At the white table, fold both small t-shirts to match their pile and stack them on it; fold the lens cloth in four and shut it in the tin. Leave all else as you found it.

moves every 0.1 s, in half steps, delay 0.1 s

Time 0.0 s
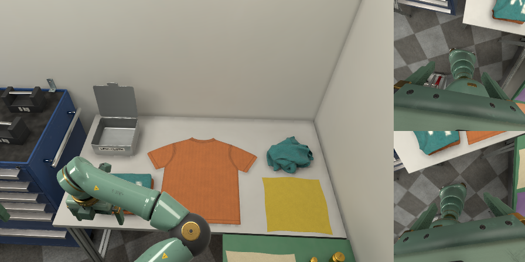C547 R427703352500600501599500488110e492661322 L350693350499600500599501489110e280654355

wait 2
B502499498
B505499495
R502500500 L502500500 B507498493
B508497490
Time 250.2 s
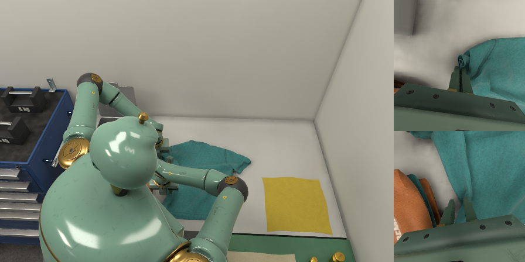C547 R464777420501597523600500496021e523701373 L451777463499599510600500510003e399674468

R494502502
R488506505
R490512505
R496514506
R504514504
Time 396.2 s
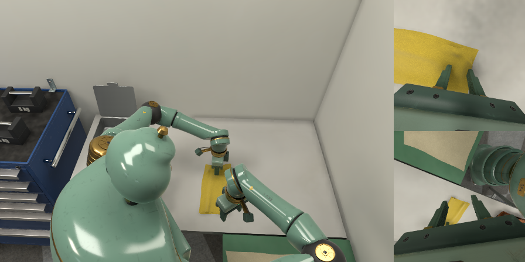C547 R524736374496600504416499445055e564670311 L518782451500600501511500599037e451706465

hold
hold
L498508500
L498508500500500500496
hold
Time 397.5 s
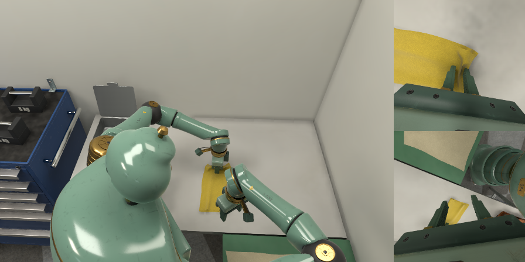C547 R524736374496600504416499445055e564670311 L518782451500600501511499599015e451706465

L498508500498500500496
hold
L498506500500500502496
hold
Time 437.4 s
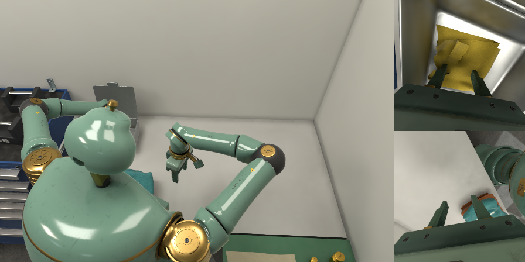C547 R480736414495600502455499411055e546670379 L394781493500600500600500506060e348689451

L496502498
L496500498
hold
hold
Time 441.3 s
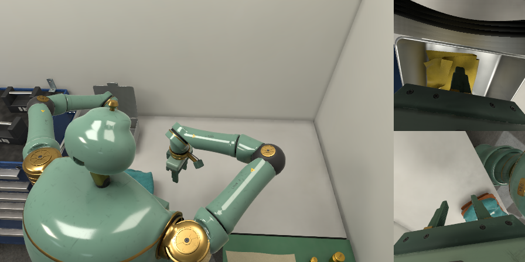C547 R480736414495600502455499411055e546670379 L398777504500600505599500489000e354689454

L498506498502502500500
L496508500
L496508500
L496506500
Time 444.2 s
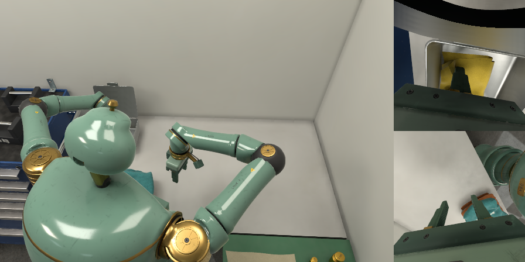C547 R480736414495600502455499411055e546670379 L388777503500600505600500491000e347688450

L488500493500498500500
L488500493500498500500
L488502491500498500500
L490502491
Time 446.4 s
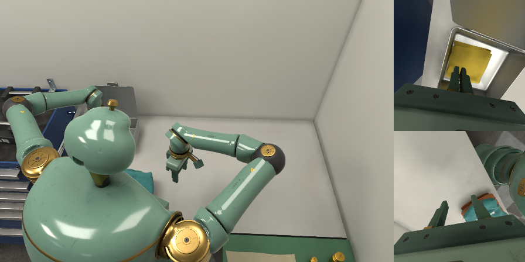C547 R480736414495600502455499411055e546670379 L386759497501600505599498511008e338681445

L516446495496466494500
L514446495498464494500
L512450497498466494500
L514452501500466494505
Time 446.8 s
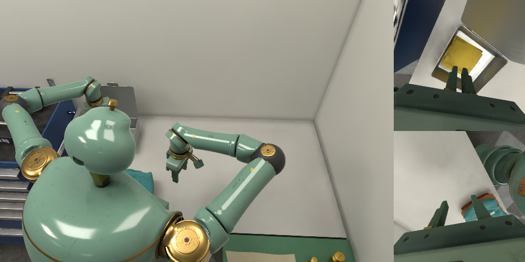C547 R479736414495600502455499411055e546670379 L390748496505600504593494536011e337679444

L512458505502466494500
L512460507504466494500
L512464507504466494500
L512464507504466494503
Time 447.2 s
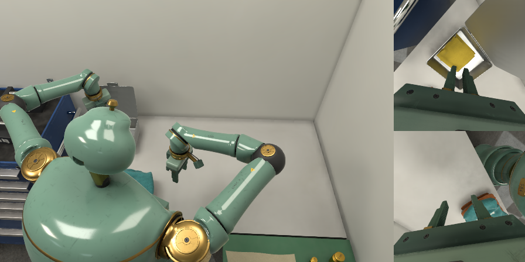C547 R479736414495600502455499411055e546670379 L392739497508599508580489559016e336677443

L510464509504468494500
L509464511504466494500
L509464511504466494500
L509464511504466494503
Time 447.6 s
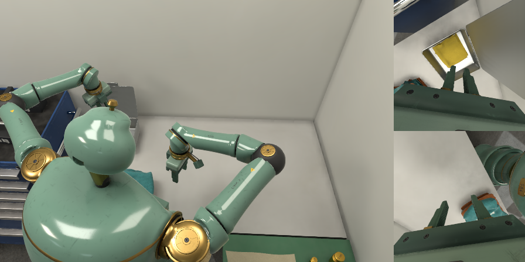C547 R480736414495600502455499411055e546670379 L394732499509599513562484577019e336676443

L511462515506466494500
L509460517506466494500
L509456521508466494500e508482506
L509454525508466496500e514480505
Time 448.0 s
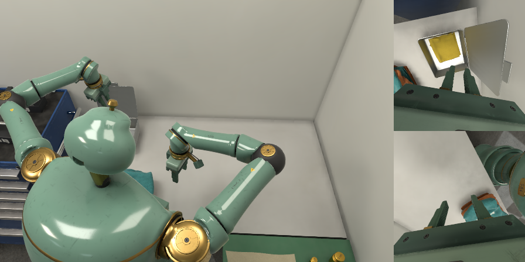C547 R480736414495600502455499411055e546670379 L396723503509598520540478589022e338673444

L510454529508468498500e519482511
L510454535510468499503e525478514
L509454543510468499500e527478514
L509460549510468499500
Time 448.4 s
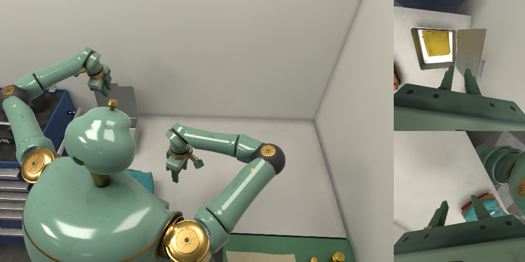C547 R480736414495600502455499411055e546670379 L398713511504596528516472595025e343668447

L509482553506476498500
L505504550502486500500
L502516536
L501516522
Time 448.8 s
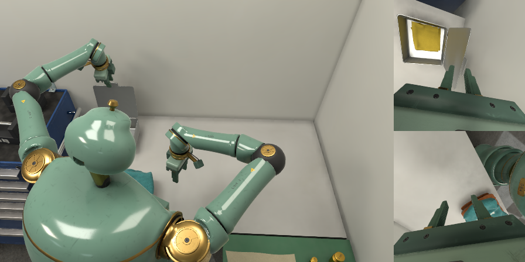C547 R480736414495600502455499411055e546670379 L400712521501595530504470595025e351667451

L500510508502500500500
hold
hold
hold
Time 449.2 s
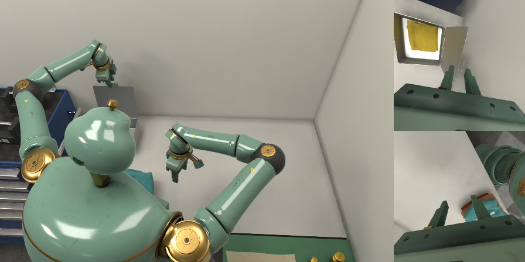C547 R480736414495600502455499411055e546670379 L400714523501595531504469595025e352668451

L500504502
L500510504
L500518506
L500520506
L498522504
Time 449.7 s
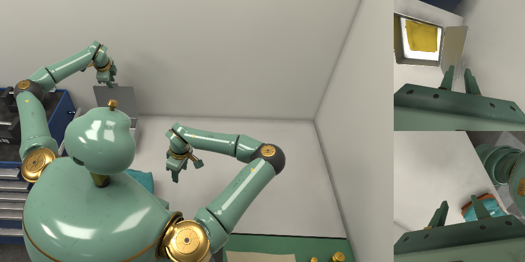C547 R480736414495600502455499411055e546670379 L400717524501595531504469595025e352670452

L498520498502502500497
L499510488
L499500478504500498496
L500498474
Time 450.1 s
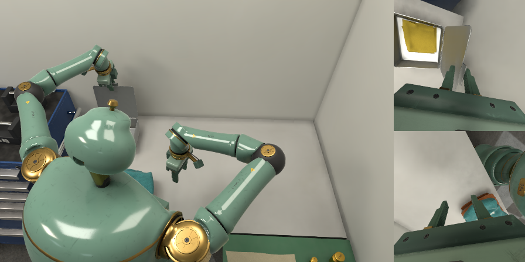C547 R480736414495600502455499411055e546670379 L400720523501595532505468595018e350671451

L500496474504500500500
L498498474504500500500
L498498474
L500498474502500500500
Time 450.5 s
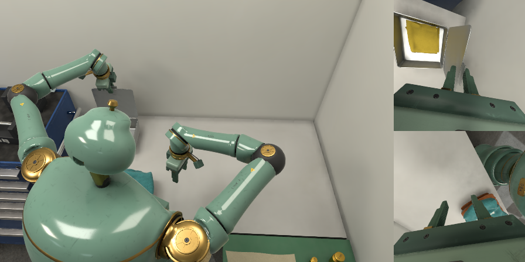C547 R480736414495600502455499411055e546670379 L399720517502594535504465594018e345672448

L500500474504500500497
L499502476
L497502476502500500500
L498502474504500498500
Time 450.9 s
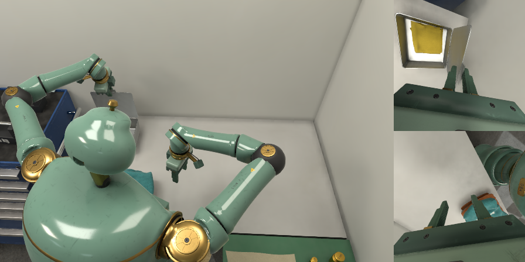C547 R480736414495600502455499411055e546670379 L399720512501593537504463593015e341672446

L500504474
L499504476502500500500
L499506476502500500500
L499504480502500500500
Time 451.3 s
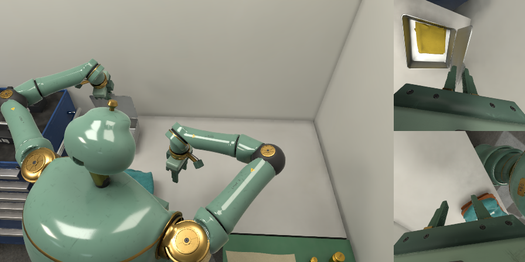C547 R480736414495600502455499411055e546670379 L399721506502592539504461592015e338674444

L499504486502500500500
L498502492
hold
hold
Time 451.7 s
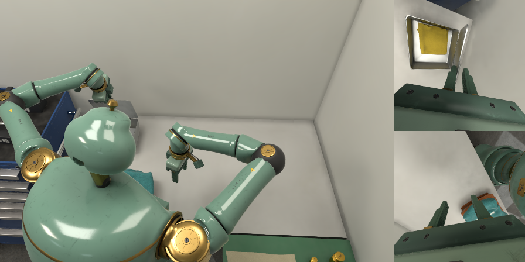C547 R480736414495600502455499411055e546670379 L399722504502591540504459591015e337674443

L500498500
hold
L500500496
L499502490502500498500
L499504482502502496500
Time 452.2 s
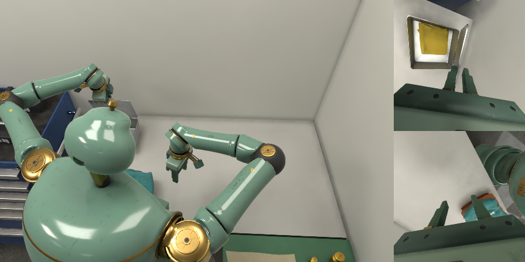C547 R480736414495600502455499411055e546670379 L399722503502591541504459591015e336674442

L499506478504502496500
L500510474504502494500
L500514470502502494500
L498516468502502494500
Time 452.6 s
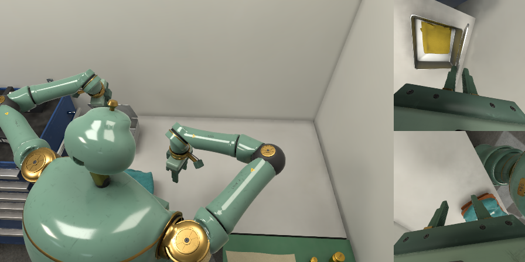C547 R480736414495600502455499411055e546670379 L399725498506590543504457590015e332677439

L498516468502504494500
L498518468502504494500
L498520470502502494503
L498522472500502494500
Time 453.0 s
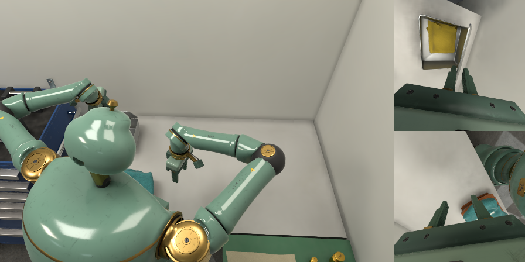C547 R480736414495600502455499411055e546670379 L398729491511589545504454589015e327679435

L498524472500504494500
L498524472502504494500
L500524474502504494500
L499526476502504494500
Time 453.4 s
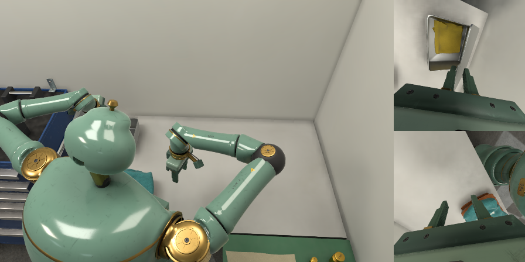C547 R479736414495600502455499411055e546670379 L398734485516587546504453588018e323682430

L499526476500504492503
L497528476500504492500
L497528478502502494500
L499530480502502494500
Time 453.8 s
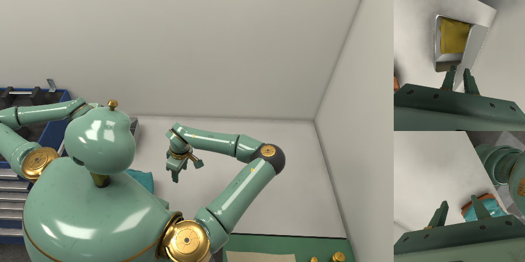C547 R479736414495600502455499411055e546670379 L398741481522586546504452588021e320684426

L499530482500504494503
L499532482500504494500
L499532484500504494500
L499532486498504494500
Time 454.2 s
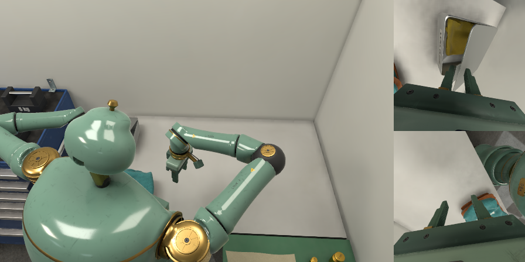C547 R479736414495600502455499411055e546670379 L398748477527585546504451587024e318685423

L499532488498504494505
L499534490500504494500
L499534490500504496500
L498530492500502496500
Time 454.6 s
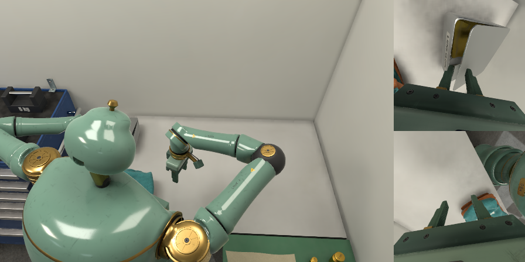C547 R479736414495600502455499411055e546670379 L397755475531584545504451587029e318685422

L500524494500500496503
L500516498
L500512498500502500500
hold
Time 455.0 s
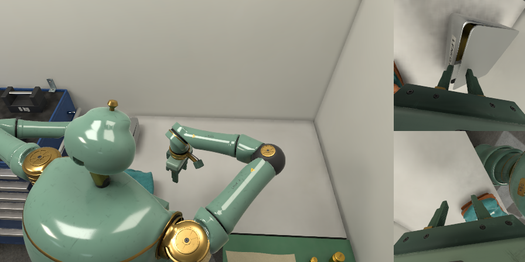C547 R480736414495600502455499411055e546670379 L397760474533583545504451587032e318686423

hold
hold
L500500500
L500504502
L500506502
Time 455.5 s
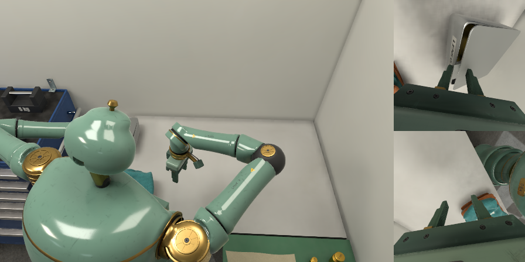C547 R479736414495600502455499411055e546670379 L397760474533583545504451587032e318686423

L500506500
L500506500498498498503
L500506500
L500506500500500500500
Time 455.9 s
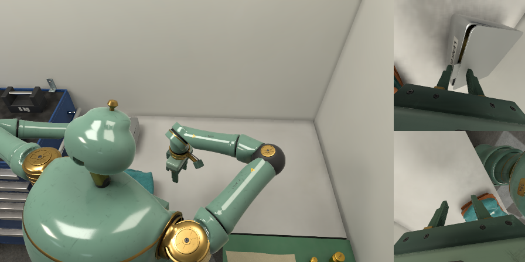C547 R479736414495600502455499411055e546670379 L397762474533583544503452588036e319686423

L500506500
L500506500
L500506500
L500504500
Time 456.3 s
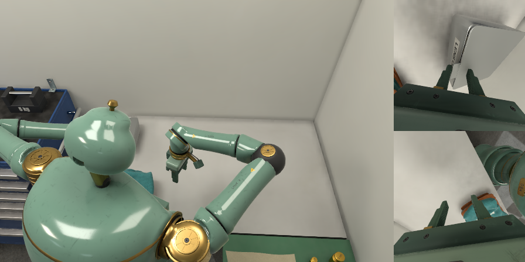C547 R479736414495600502455499411055e546670379 L397763474533583544504452588036e319686424

L500504500
L500504500
L500504500
L500504500
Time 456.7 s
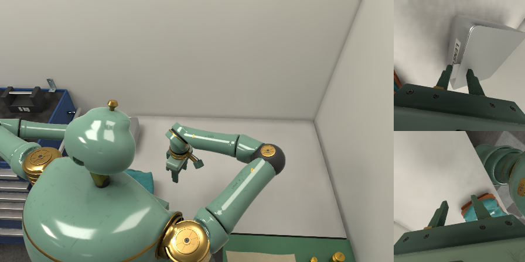C547 R480736414495600502455499411055e546670379 L397764475533583545504452588035e320686425

L500504498
L500502498
L500502500
L500504500
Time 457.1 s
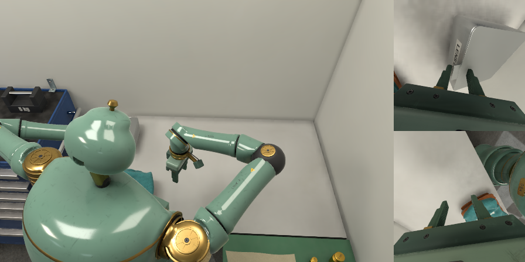C547 R480736414495600502455499411055e546670379 L397765475533583545504452587035e320686425

hold
L500506500
L500500500500500500500
hold
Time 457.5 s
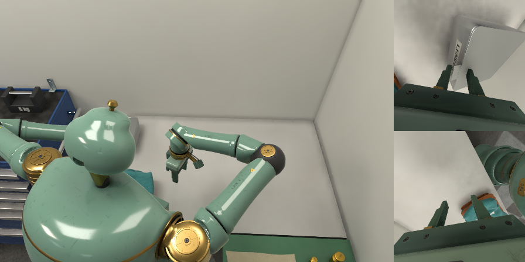C547 R480736414495600502455499411055e546670379 L397765475533583545504451587036e320686425

hold
hold
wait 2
L496494494498500500508
L493486490500500500521
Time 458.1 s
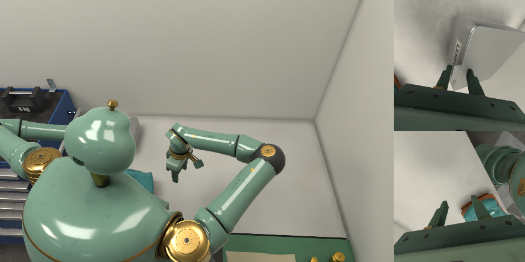C547 R480736414495600502455499411055e546670379 L397765474533583545504452588043e319686424

L489474485
L487466481500500500514
L485458479
L485454479500500500512
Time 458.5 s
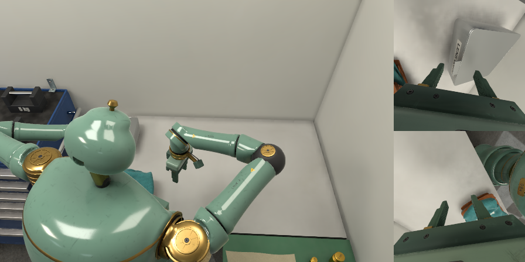C547 R480736414495600502455499411055e546670379 L395758470533583545504452587070e315685417

L485454479
L483454481500500502509
L481454483498500502500
L479454485496500504508
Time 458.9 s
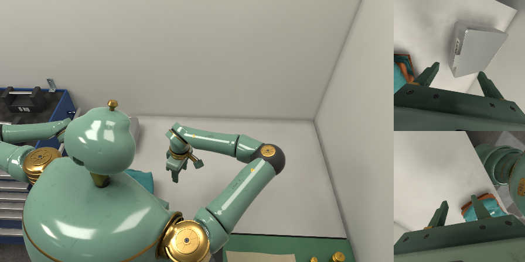C547 R480736414495600502455499411055e546670379 L391748466533583544504452588091e311684408

L475454484494502506500
L473456484491506510506e492500471
L473458486487508511500
L475460488485508511504
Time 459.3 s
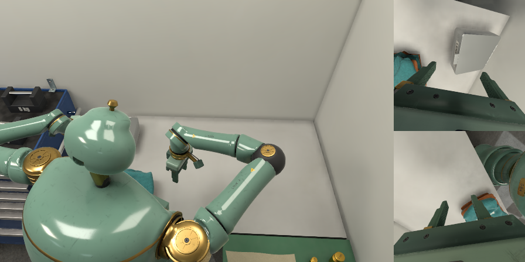C547 R479736414495600502455499411055e546670379 L385738463529588538510458590105e309683402

L475464488485506511500
L477470491487506511500
L482478493489506509500
L488486497494504506500
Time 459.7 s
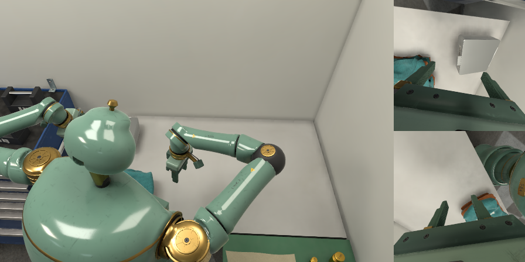C547 R479736414495600502455499411055e546670379 L381731460524593528518468593109e309681402

L494492500496502504500
hold
hold
L500500498
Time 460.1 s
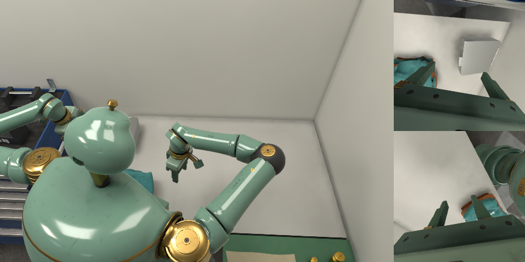C547 R480736414495600502455499411055e546670379 L380731460523594526519470593109e310681402

hold
hold
hold
hold
hold
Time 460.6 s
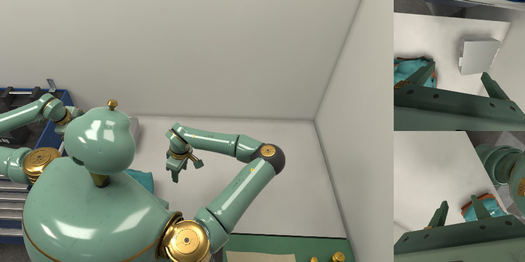C547 R480736414495600502455499411055e546670379 L380731460523594526519470593109e310681402

hold
hold
hold
hold
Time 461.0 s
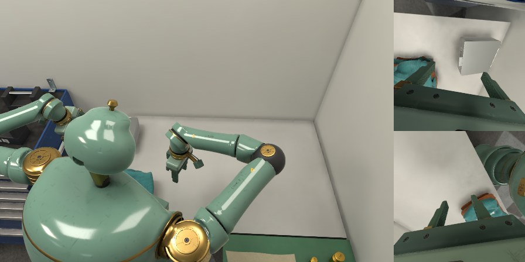C547 R480736414495600502455499411055e546670379 L380731460523594526519470593109e310681402

done
